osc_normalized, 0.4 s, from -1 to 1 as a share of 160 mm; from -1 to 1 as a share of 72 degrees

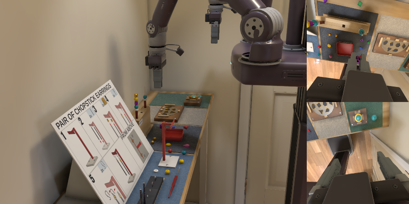R 238 -338 1127, 0 0 -100, 0 -100 0, 94. L 432 4 997, 0 0 -100, -1 -100 0, 11. Base. Camera 117 1372 1389, 23 -92 -31, -97 -23 -2

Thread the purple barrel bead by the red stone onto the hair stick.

[0.003, 0.000, 0.000, 0.000, 0.000, 0.000, -1.00, 0.327, 0.006, 0.132, 0.000, 0.000, 0.000, 1.00, 0.000, 0.000, 0.000]
